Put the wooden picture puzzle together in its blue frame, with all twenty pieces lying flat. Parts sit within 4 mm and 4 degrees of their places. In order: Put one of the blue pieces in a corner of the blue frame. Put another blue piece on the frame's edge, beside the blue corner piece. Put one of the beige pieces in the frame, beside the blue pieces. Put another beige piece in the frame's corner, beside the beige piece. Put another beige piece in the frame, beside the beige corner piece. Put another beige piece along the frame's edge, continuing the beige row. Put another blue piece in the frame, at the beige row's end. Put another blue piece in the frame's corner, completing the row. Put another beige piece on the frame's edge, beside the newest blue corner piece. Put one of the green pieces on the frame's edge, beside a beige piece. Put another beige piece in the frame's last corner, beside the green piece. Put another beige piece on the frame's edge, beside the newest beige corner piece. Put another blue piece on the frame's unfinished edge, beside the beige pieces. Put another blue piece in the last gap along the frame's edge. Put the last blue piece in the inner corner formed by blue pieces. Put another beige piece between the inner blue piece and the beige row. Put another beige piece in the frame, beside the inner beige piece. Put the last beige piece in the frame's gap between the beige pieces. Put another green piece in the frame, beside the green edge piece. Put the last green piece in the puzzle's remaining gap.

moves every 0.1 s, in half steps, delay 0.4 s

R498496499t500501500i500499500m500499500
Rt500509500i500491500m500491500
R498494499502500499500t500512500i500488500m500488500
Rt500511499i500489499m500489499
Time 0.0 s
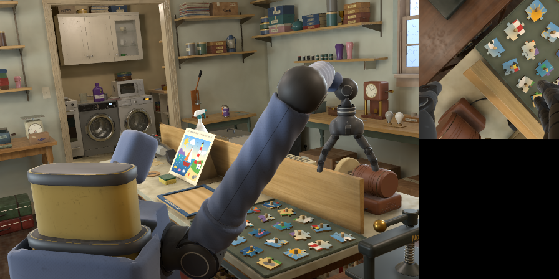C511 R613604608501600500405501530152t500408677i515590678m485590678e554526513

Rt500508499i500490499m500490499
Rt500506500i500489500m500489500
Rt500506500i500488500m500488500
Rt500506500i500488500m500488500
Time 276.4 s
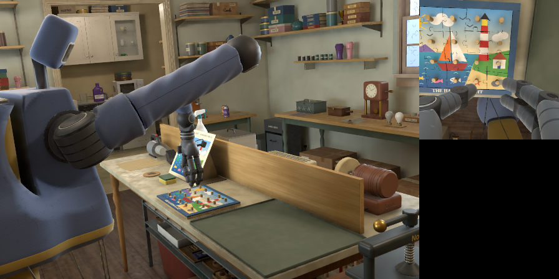C511 R473629682500600500545500411040t500468677i515531678m485530678e525502600

hold
hold
hold
hold
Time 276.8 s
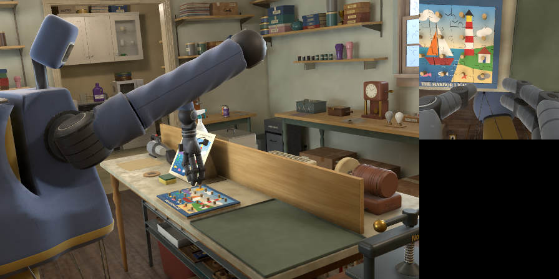C511 R475625673500600499545499411040t500468677i515531678m485530678e529498589

R498498499
hold
hold
hold
hold
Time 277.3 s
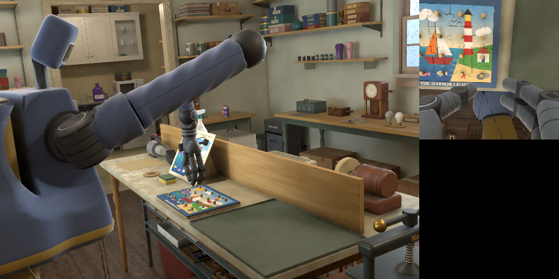C511 R475625673500600498545499411040t500468677i515531678m485530678e529498589

hold
hold
hold
hold
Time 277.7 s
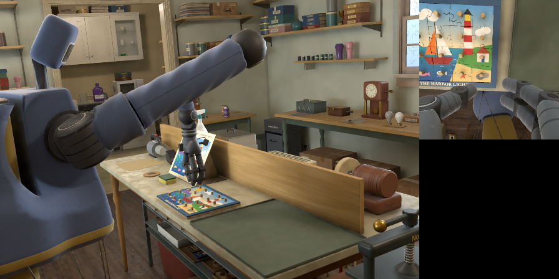C511 R475625672500600498545499411040t500468677i515531678m485530678e529498589

hold
hold
hold
hold
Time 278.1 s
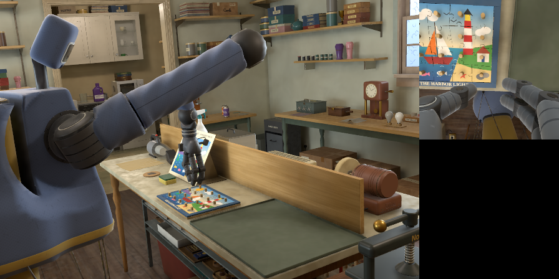C511 R475625672500600498545499411040t500468677i515531678m485530678e529498589

done
